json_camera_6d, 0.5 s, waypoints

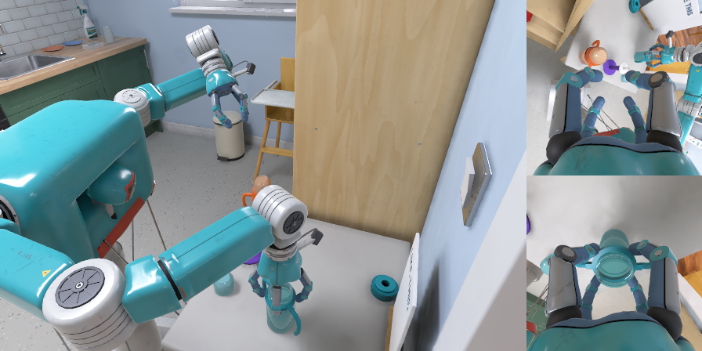R 34 235 661, 4 83 56, -18 56 -81, 57, tips 0 -35 123, 35 0 123, 0 35 123, -36 0 123. L -70 -145 860, 40 92 -1, 68 -30 -67, 46, tips 0 29 123, 30 0 123, 0 -30 123, -29 0 123. Base. Camera 657, -3 -83 -56
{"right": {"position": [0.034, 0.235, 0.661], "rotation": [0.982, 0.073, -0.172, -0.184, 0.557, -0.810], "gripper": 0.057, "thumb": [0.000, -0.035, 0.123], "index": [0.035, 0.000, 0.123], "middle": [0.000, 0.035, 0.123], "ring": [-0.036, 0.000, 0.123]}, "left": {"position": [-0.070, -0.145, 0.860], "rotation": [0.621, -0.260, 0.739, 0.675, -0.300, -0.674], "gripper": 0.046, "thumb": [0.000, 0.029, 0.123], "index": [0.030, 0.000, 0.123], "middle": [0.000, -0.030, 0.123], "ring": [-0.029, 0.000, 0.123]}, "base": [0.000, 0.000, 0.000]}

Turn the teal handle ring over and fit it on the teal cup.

{"right": {"position": [0.034, 0.225, 0.653], "rotation": [0.982, 0.073, -0.173, -0.184, 0.556, -0.810], "gripper": 0.067, "thumb": [0.000, -0.040, 0.123], "index": [0.040, 0.000, 0.123], "middle": [0.000, 0.041, 0.123], "ring": [-0.041, 0.000, 0.123]}, "left": {"position": [-0.071, -0.145, 0.859], "rotation": [0.621, -0.260, 0.739, 0.676, -0.300, -0.674], "gripper": 0.046, "thumb": [0.000, 0.029, 0.123], "index": [0.030, 0.000, 0.123], "middle": [0.000, -0.030, 0.123], "ring": [-0.030, 0.000, 0.124]}, "base": [0.000, 0.000, 0.000]}
